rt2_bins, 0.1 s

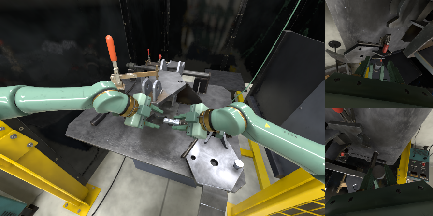R 502 68 201, 24 77 -59, -90 -5 -43, 31. L 487 141 215, 46 -55 -70, 84 1 54, 50. Base. Head 17 41. Camera 175 25 564, 72 22 -66, 30 -95 0

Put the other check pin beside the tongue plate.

0 126 124 128 123 115 138 255 125 133 132 134 123 118 139 128 128 128 128 128
